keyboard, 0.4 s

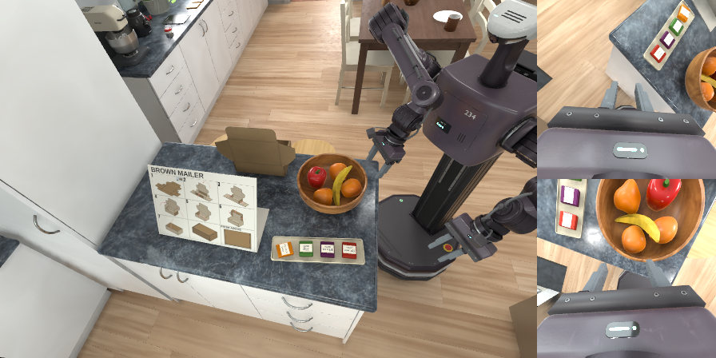R 271 788 630, -31 95 -6, -20 0 98, 69. L 378 803 319, -53 85 -3, -42 -24 87, 30. Base. Camera 1885, -10 79 61, 99 13 0

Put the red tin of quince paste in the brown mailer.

B 80 91 -8.4
